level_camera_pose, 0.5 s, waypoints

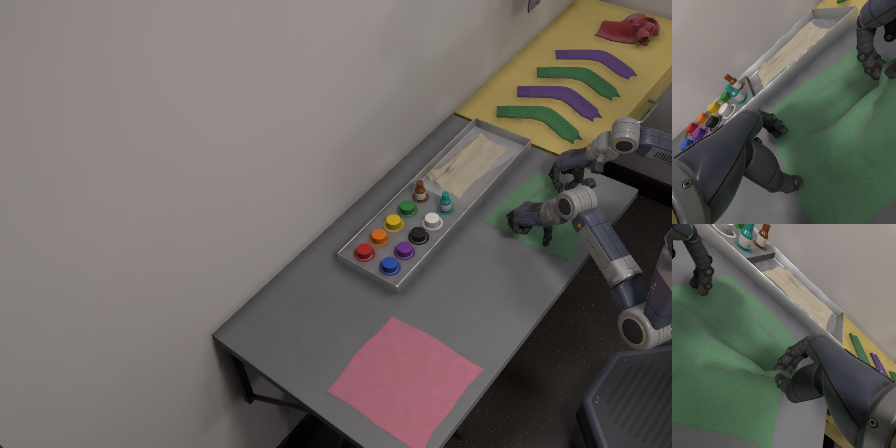R 470 1393 1401, -3 100 -4, -84 0 54, 0, tips 16 43 122, 24 55 125, 6 61 123, -10 43 56, -22 42 51. L 351 1387 1243, 2 100 5, 70 2 -72, 70, tips 15 -4 125, 24 -89 126, 6 -90 125, -10 -40 66, -21 -39 59. Base. Camera 2207, -8 72 69, 99 11 0
R618848600497600496416500554000t500500500i500500500m500500500r500500500l500500500 L588847561502600505570502428070t500500500i500500500m500500500r500500500l500500500 B500500500

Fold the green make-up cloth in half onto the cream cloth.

R618849600497600496416500554000t502521491i497486495m499491496 L588849561502600505569502428070m500501500r500499500
